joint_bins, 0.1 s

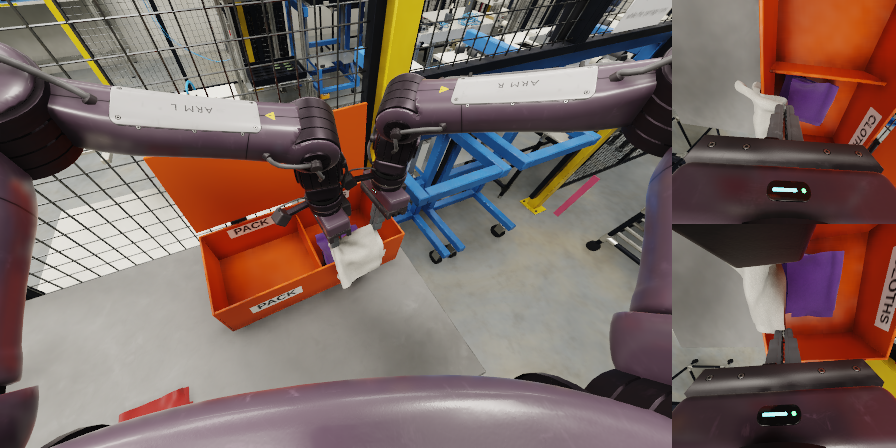R joints 113 32 -119 99 -69 23 46, 479 -138 157, -9 6 -99, 94 34 -7, 2. L joints 109 11 -111 97 -65 19 108, 441 -33 155, -3 -10 -99, 94 34 -7, 3. Torso joints 776. Base. Head -6 53. Camera 131 -8 629, 60 -6 -80, -10 -100 0

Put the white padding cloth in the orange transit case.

125 125 127 123 130 127 126 1 125 128 126 125 130 127 125 0 128 128 128 128 128 128
